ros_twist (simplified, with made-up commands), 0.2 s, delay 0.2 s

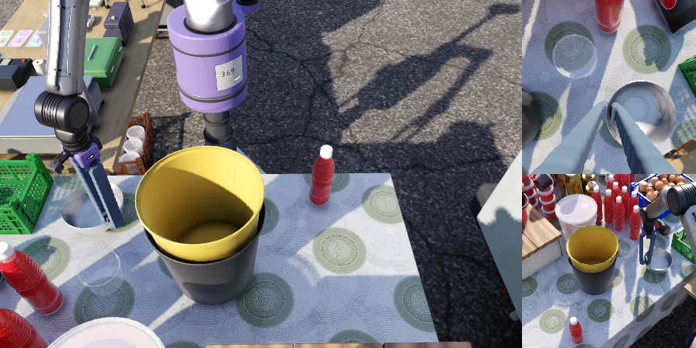R 420 -649 75, -1 -1 -100, -96 -27 1, 4. Camera 1262 -749 1086, -52 41 -75, 63 78 0

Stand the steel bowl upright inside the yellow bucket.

twist: {linear: {x: 0.000, y: -0.002, z: 0.153}, angular: {x: 0.00, y: 0.00, z: 0.00}}
gripper: {position: 0.000}
